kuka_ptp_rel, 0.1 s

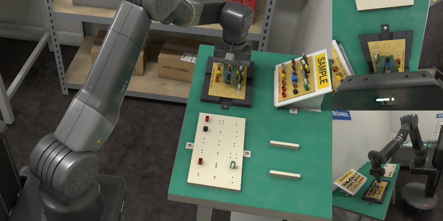R joints -60 52 61 0 67 152, 429 504 43, 0 0 -100, -100 3 0, 12. Torso joints 381. Base. Camera 374 -618 960, -9 72 -69, 99 14 1

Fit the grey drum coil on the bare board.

PTP_REL {A1 0.03, A2 0.32, A3 0.48, A4 0.00, A5 -0.80, A6 -0.03}
GRIP(8.2)
